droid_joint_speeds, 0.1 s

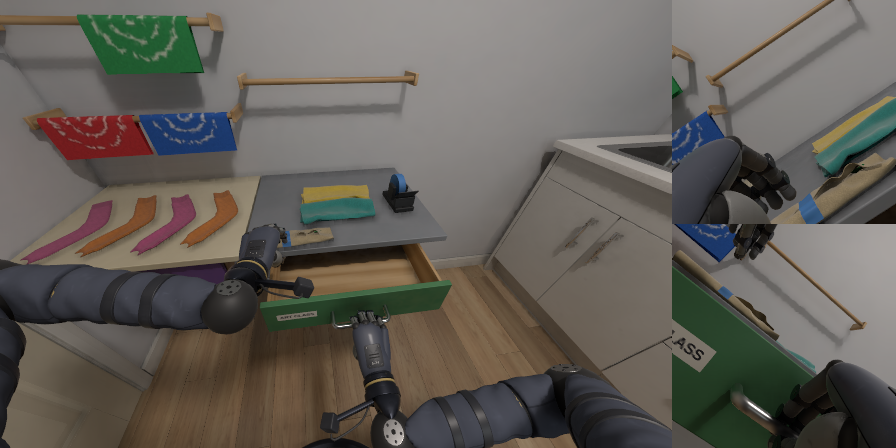R joints 38 35 -104 124 -57 -91 96, 413 -49 709, 76 10 -65, 64 10 76, 0, tips 15 42 124, 20 55 125, 4 53 125, -13 58 121, -28 58 109. L joints 83 48 -100 139 0 -89 101, 514 129 877, 62 -6 -78, -79 -5 -62, 24, tips 15 -27 125, 21 -66 125, 4 -66 125, -12 -66 122, -27 -68 109. Torso joints 535. Base. Head 0 39. Camera 136 0 1257, 78 0 -63, 0 -100 0

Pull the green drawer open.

[-0.02, -0.01, -0.01, 0.01, -0.02, -0.02, -0.01, 1.00, 0.000, 0.000, 0.000, 0.000, 0.000, 0.000, 0.000, 0.000, 0.000, 0.000, 0.000, 0.000, 0.000, 0.000, 0.000, 0.00, 0.00, 0.00, -0.01, 0.00, 0.00, 0.00, 0.75, 0.000, 0.000, 0.000, 0.000, 0.000, 0.000, 0.000, 0.000, 0.000, 0.000, 0.000, 0.000, 0.000, 0.000, 0.000, 0.000, 0.000, 0.000, 0.00, 0.00, 0.00]
